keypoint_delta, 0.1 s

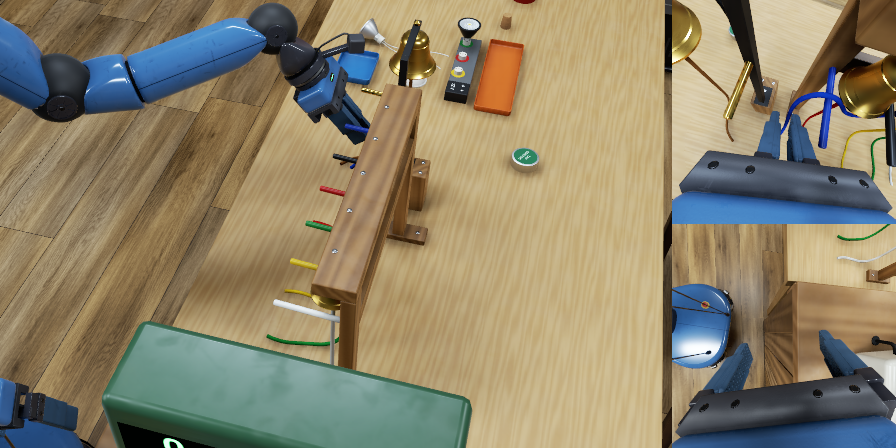R -358 940 534, 34 89 32, 94 -32 -9, 94. L 55 897 1042, 61 79 -10, -16 0 -99, 15. Camera 1926, 1 73 68, 100 -2 0

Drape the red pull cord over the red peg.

R500500500 L466508511501499497502499497
